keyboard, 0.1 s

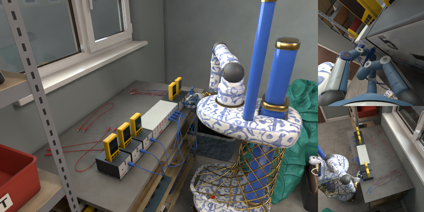R 158 698 1342, -84 3 -54, -6 99 14, 13, tips 0 -14 145, -18 -10 95, -4 8 145. Base. Camera 1501, -2 47 88, 100 4 0

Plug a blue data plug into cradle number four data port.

> a1 w1 x13
